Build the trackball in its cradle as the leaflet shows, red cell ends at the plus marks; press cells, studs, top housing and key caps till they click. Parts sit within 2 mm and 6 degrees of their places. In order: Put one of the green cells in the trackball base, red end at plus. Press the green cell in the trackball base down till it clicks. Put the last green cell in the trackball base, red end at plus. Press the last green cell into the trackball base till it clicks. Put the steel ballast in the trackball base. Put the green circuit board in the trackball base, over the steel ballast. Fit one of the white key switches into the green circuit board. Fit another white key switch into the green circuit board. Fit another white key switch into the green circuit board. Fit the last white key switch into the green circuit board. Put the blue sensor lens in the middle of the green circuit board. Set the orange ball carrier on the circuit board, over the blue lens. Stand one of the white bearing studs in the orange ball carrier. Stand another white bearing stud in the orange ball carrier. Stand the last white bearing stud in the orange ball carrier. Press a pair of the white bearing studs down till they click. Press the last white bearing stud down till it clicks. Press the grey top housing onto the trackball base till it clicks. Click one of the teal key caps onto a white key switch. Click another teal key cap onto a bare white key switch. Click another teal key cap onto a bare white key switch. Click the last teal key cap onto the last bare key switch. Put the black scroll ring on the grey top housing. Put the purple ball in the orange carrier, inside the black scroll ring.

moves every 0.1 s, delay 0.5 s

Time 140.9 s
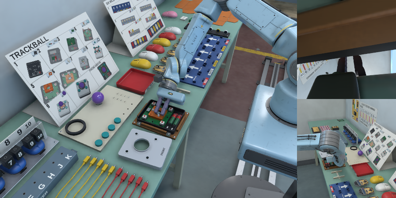C541 R506661418461545420590501457013e571577489

R498501507529488494500e470461431
R498501507529488494500e474471433
R497500508529489494500e477477433
R497499508527489495500e479483433
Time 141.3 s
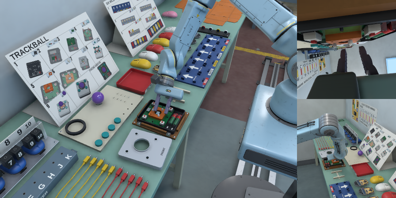C541 R506660420474568432595506469028e560558475

R498499507523491495500e482490437
R498499506520493496500e486495443
R498501504512495498500
R500503502505498499500
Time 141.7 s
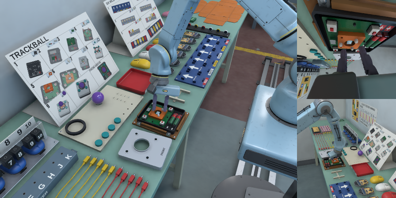C541 R505661423490592463599506490028e547541446

R501504501
hold
hold
hold
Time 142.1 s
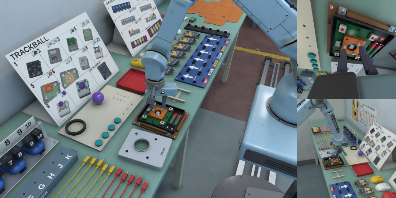C541 R504660426499600496600501505028e540536421

R500502500
R500504500
R499504500
R500504500
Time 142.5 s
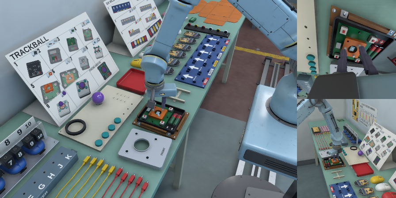C541 R504661426500600500600500507028e539536417

R500506499
R501508500
R501510500
R501513500
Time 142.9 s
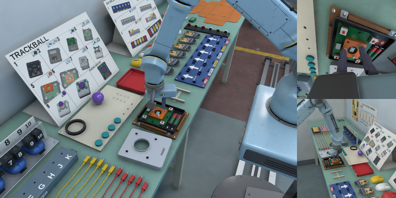C541 R504662426500600500600500507028e538537417

R501515499
R501517499
hold
R501515500
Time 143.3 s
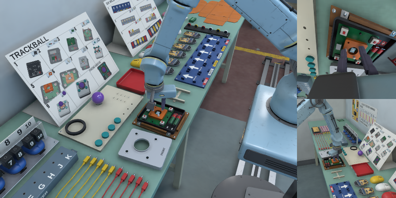C541 R504663426500600500600500507028e537538417

R501510500
R501503500
R501499500
R501495500
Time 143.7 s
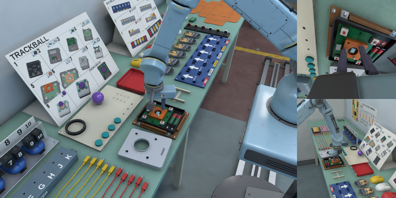C541 R504663426501600500600499507029e537538417

R500495499
hold
hold
hold
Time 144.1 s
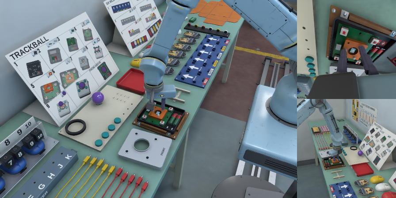C541 R504663426501600500600499507029e537538417

R496500493
R492500485
R491500481
R492500483
R495500490
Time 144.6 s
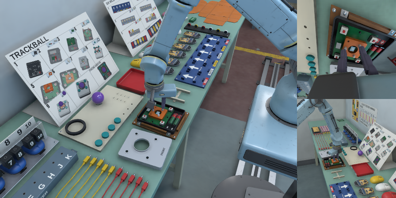C541 R504662426500600500600500507028e538537417

hold
hold
hold
R500501500
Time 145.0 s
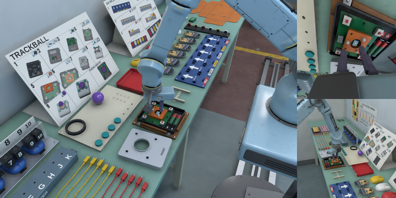C541 R501662420500600500600500507028e537537413

R500502500
R500504500
R500505500
R500506500
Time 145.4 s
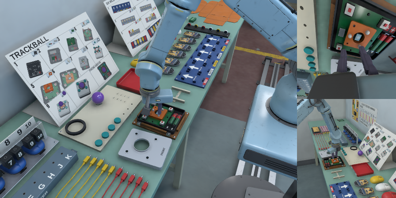C541 R500662418500600500600500507028e537538410

R500507500
R500509500
R500510500
R500500500500500500500
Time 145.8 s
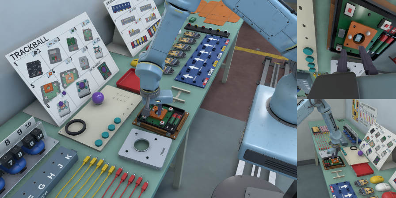C541 R500663418500600500600500507029e536538411

hold
hold
hold
hold
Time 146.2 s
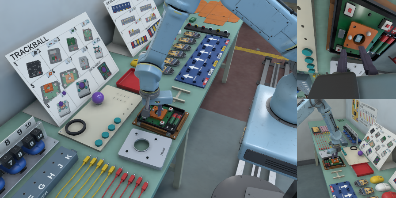C541 R500663418501600500600499507028e535539410

hold
R500498500
R500494499
R497487494
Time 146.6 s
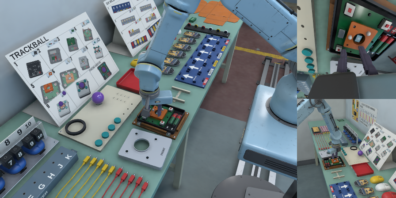C541 R500663418502600500600498507028e536539410

R493484486500499500536
R486491470500497500500
R480501455500495500500
R477507448500495500500
R476508448500495500500
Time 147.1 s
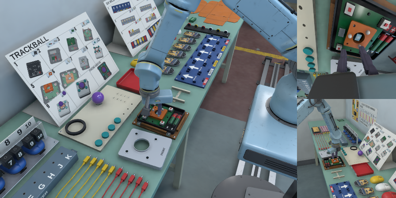C541 R500661418501600500600499507028e536538410

R480507455500496500500
R485506466500497501500
R491504482
R497504494
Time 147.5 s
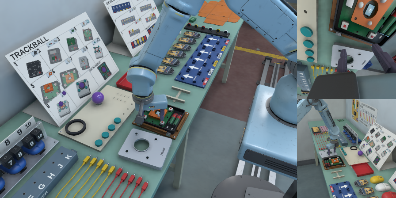C541 R493659403501600500599499512063e536537401

hold
R500501500
hold
R500501501
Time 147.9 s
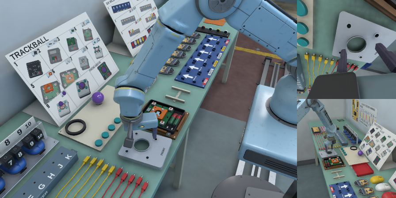C541 R486662385501600501599499517064e533544388

hold
hold
R500505500
R500511500
R500512500
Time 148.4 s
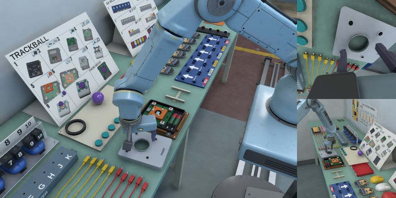C541 R485663385501600500599499517064e532545387

R500510500
R501505500
R501502500
R501500500
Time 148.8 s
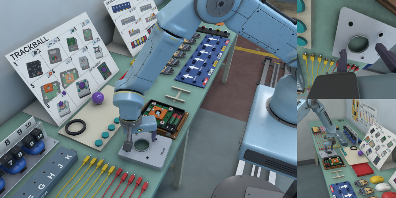C541 R485664385501600500599499517064e532545387

R501500500500500500484
hold
hold
hold
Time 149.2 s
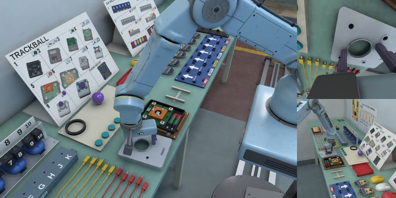C541 R485668385501600500599499517064e530548387

hold
hold
R500500500500500500490
hold
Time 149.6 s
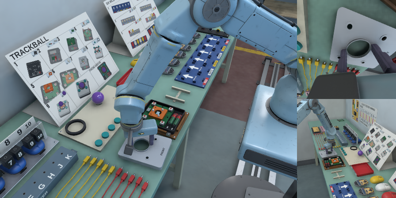C541 R486668385501600500599499517055e530548387

hold
hold
hold
R502486507
R506472517500501500500
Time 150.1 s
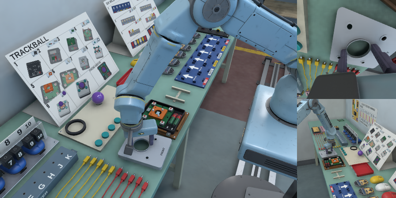C541 R486668385501600500599499517055e530548387

R514471536500503500500
R520481551500505500500
R523489559500505499500
R523493558500505499500e510487542
R520498551500505500500
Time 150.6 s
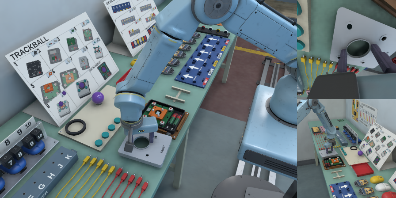C541 R486664387500600500599500517054e531546388

R516502541500503500500
R509503522
R503503507
hold
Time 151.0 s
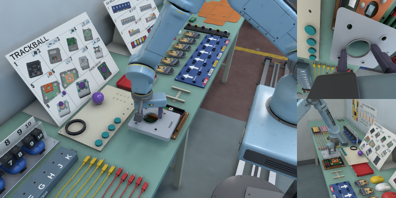C541 R495656409501600500599499510054e537536400

R500501500500501500500
R500501500
hold
hold
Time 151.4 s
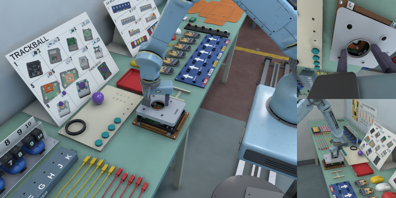C541 R501657423500600500600500507054e540534413

hold
hold
R500501500
R500503500
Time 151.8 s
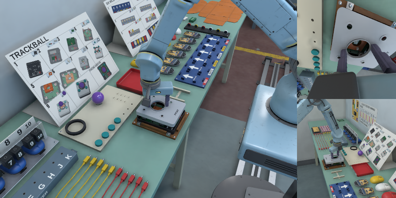C541 R501657423500600500600500506054e539535414

R500505500
R501505500
R501505500
R500506500
R500506500500500499500
R500505500
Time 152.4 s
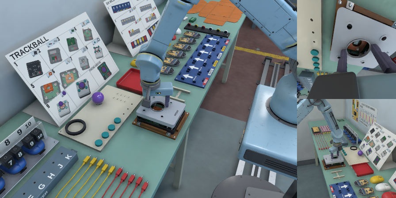C541 R501658423500600500600500506054e539535414

R500505500
R500506500
R500507500
R500509500
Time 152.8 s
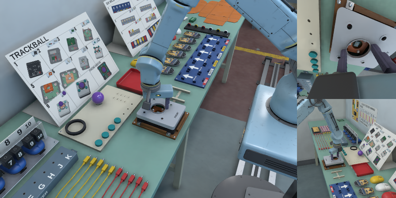C541 R501661423501600500600499506054e538537414

R500511500
R499500500500500500500
R499500500
hold
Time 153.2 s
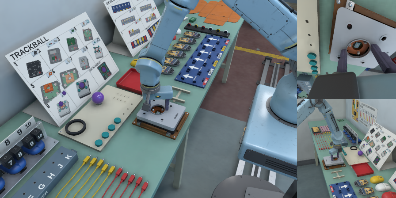C541 R501662423501600500600499506054e536538414

hold
hold
hold
R500500500500500500510
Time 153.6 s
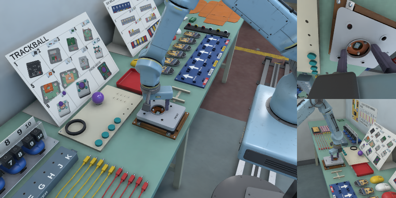C541 R501662423501600500600499506055e536538414

R500500500500500500506
hold
hold
hold
hold
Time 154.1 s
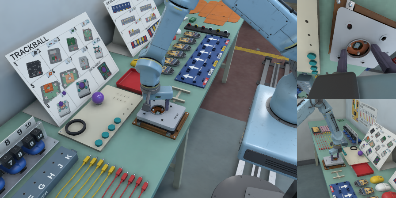C541 R501662423501600500600499506055e536538414

R499500500
hold
R499496500
R499490500
R494483499500501500500
R485480498500503500500
R466489495500507500500
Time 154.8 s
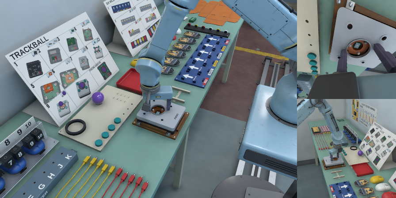C541 R501662423501600500600499506061e536538414

R449502491500511500473
R441511490500513500500
R443513490500512501500
R455517493500509501500
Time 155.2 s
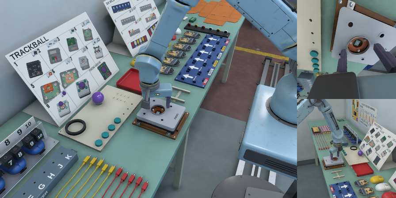C541 R499658423501600500600499505061e538536413

R470520495500506501500
R486515498
R496507499500501500500
R500503500500501500500
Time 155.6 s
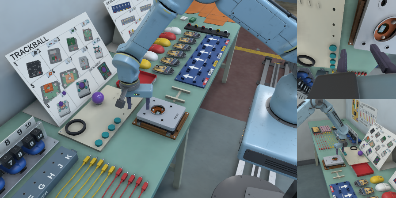C541 R480657420502600500600498491047e532544407

hold
hold
hold
R500505500
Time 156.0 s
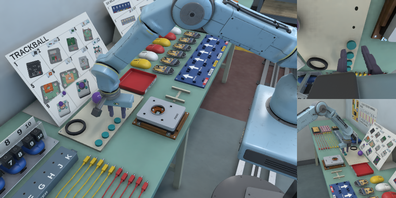C541 R466664418501600500598499481034e524557405

R500511500
R500512500
R500510500
R501506500
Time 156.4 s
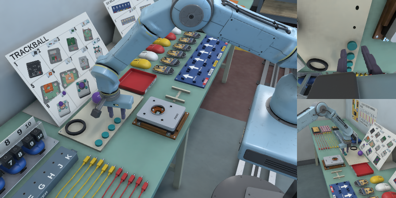C541 R466665418501600500598499480034e524558404

R501502500
hold
hold
R500500500500500500485
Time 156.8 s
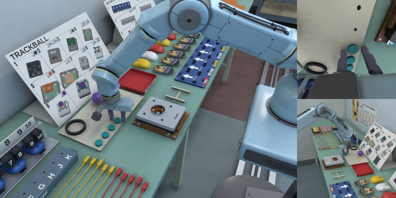C541 R466669418501600500598499480034e523560405

hold
hold
hold
hold
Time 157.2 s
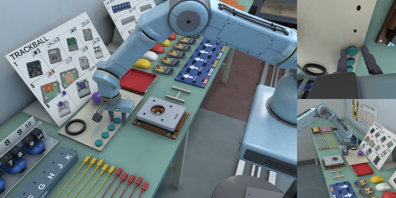C541 R466670418501600500598499480034e523561405

R500500500500500500492
hold
hold
R500495500
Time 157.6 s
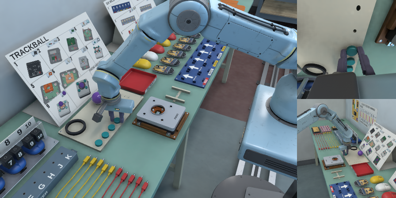C541 R467670418501600500598499480024e523561405

R502488500
R509479501
R520474502
R537475503
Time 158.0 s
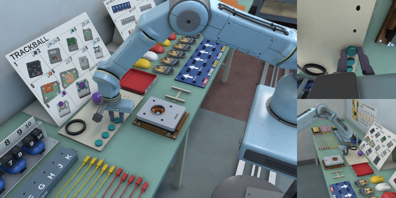C541 R467670417501600500598499480024e523561405

R550481503
R548491502
R538498502
R520502502
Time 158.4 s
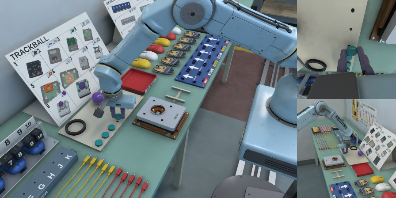C541 R469663418501600500598499480024e525556404

R507503501
hold
R500502500
hold
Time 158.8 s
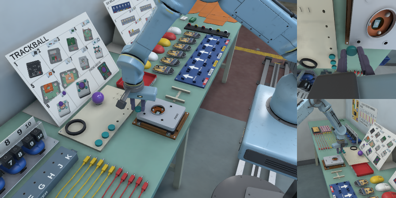C541 R488657419501600500598500480024e534540405

hold
hold
R500501500
R500503500
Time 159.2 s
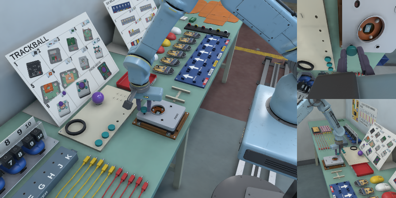C541 R492658419501600500598499480024e535539406

R500504500
R500505500
R500506499
R500506499
R500506500
R500506500500500501500
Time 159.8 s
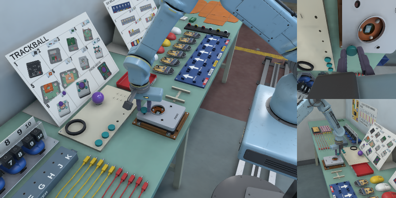C541 R492658419501600500598499480024e535539406

R500506500
R499506500
R499500500
hold
